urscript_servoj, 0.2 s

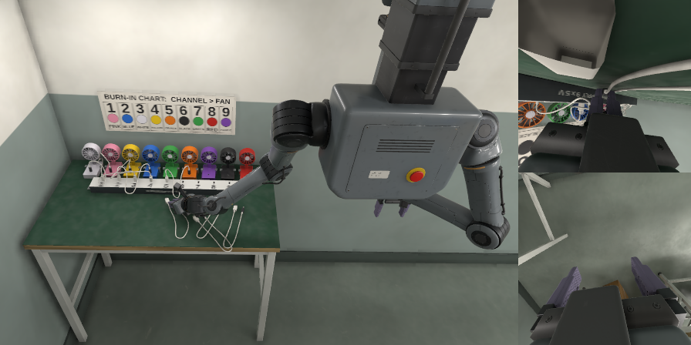R joints -25 26 -33 127 71 -96 -30, 219 -235 126, 0 0 -100, 0 -100 0, 94. L joints 36 -5 117 67 -31 -29 116, 378 641 22, 60 58 -55, -68 73 2, 11. Torso joints 599. Base. Camera -762 420 1133, 77 -9 -63, -7 -100 7
servoj([-0.4303, 0.4493, -0.5706, 2.2136, 1.2307, -1.6842, -0.5244]) # right
rq_move(0) # right
servoj([0.6227, -0.0875, 2.0489, 1.1616, -0.5357, -0.5090, 2.0307]) # left
rq_move(226) # left
set_torso([0.599])
set_base([0.000, 0.000, 0.0000])

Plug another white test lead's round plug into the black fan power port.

servoj([-0.4303, 0.4498, -0.5697, 2.2137, 1.2306, -1.6847, -0.5250]) # right
servoj([0.6190, -0.0755, 2.0540, 1.1557, -0.5326, -0.5061, 2.0366]) # left
rq_move(255) # left
set_base([0.000, 0.000, -0.0001])
